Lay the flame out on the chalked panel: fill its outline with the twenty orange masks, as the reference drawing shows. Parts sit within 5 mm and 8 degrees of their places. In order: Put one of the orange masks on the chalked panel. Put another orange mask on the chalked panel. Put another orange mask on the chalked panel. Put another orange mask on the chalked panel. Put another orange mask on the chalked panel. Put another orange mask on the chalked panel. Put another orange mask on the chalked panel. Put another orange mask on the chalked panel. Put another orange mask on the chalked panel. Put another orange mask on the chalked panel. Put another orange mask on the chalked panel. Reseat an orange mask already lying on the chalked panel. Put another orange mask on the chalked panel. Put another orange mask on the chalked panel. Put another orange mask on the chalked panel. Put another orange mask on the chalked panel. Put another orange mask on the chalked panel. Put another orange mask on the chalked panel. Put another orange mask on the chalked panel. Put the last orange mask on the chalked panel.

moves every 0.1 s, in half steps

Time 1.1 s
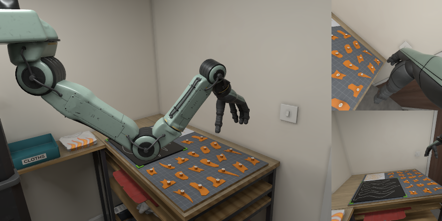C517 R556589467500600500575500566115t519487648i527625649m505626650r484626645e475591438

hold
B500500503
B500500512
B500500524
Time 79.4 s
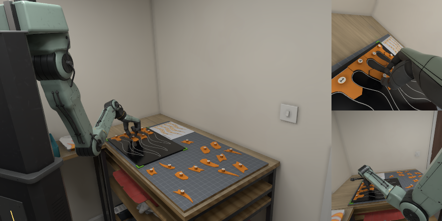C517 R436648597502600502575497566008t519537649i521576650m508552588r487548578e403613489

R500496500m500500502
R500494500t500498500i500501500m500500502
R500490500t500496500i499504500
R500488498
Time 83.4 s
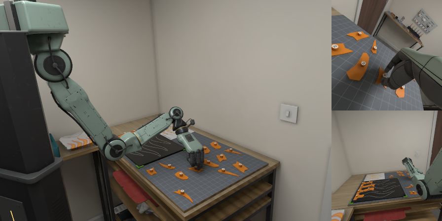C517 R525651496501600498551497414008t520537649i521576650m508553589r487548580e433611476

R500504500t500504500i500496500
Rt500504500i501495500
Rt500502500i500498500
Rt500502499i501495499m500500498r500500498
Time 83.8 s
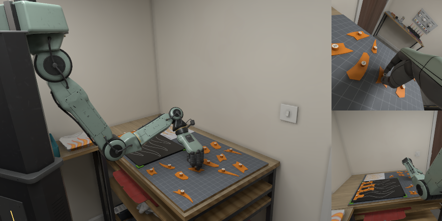C517 R525651496501600498551497414003t520540649i521573651m508552590r487549580e433611476

Rt500503499m500499496r500500496
Rt501505499i501494499
R500490500m500500496r500500496
R498480500m500500496r500500497
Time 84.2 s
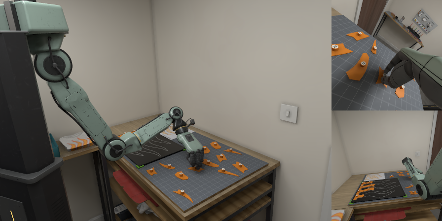C517 R525650496501600498551498414002t520540649i522571651m508552585r487549575e433611476

R497468503500498500500r500501497
R493460506500494500500m500500497r500501498
R478460520500480500500
R457466537500464500500
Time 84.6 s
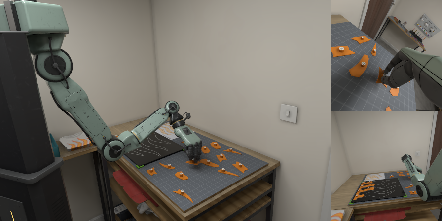C517 R521642499502600498561498421002t520540649i522571651m508552582r487550573e432611476

R435478556500446500500
R420490570500432500500
R411498576500426500500
R410500579500424502500
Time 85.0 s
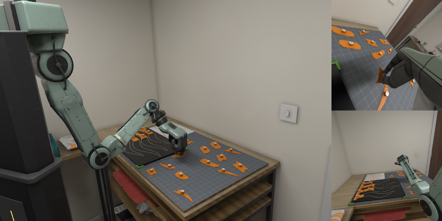C517 R504639515503600499592497461002t520540649i522571651m508552582r487550573e417616470

R410500579500422502500
R410502581502422501500
R408502581502422501500
R408502581502422501500
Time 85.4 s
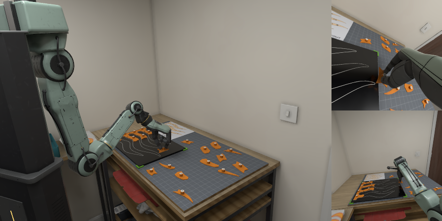C517 R484639532503600500598497519002t520541649i522570651m508552582r487550573e405619462

R408502581502422501500
R408502581503420503500
R410500581503420503500
R410500581500422502500
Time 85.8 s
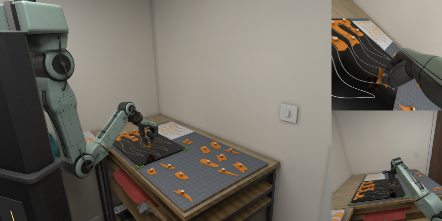C517 R464639550502600501570498571001t520541649i522570651m508552582r487550573e402619459

R408502581500422502500
R408502581503422503500
R408500581503422503500
R408500581501422504500
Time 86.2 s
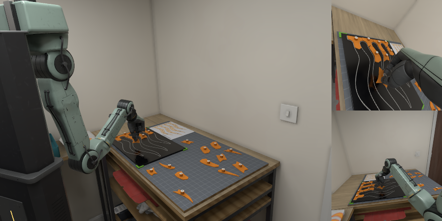C517 R443639568501600502518498598001t520541649i522570651m508552582r487550573e405619466

R410506581501422504500
R414512580501424504500
R424518569501434504500
R439522554503450503500
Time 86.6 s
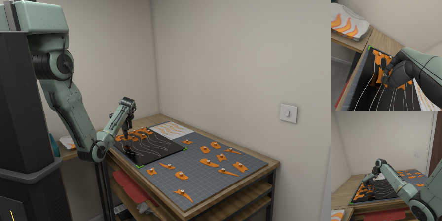C517 R425642584500600501466499594001t520541649i522570651m508552582r487550573e410615480

R463524533503468503500
R481524517500484502500
R493520506500494502500
R499514502
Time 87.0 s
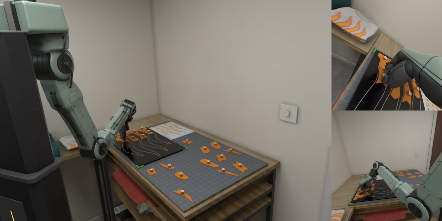C517 R421647587499600502455498589001t520541649i522570651m508552582r487550573e410614484

R502510500
R502506500
hold
hold
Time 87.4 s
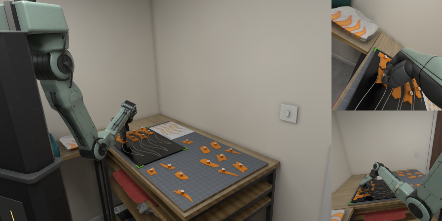C517 R422648587498600502455497589001t520541649i522570651m508552582r487550573e410614484

R500500500t501506499i500495499m500501499r500500499
hold
hold
R499498502500506500500t502504499
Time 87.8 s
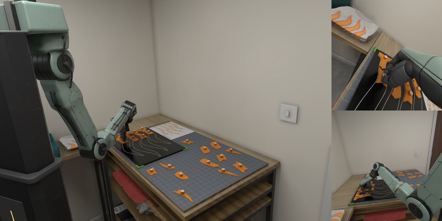C517 R422648587498600502455497589001t520541649i521570651m508553581r487550572e410614484

R497496507500510500500t501503499i500497499m500500501
R497498505t500501500i500499500m500500501
Rt499500500i500501500m500500499
Rt500499500m500500499
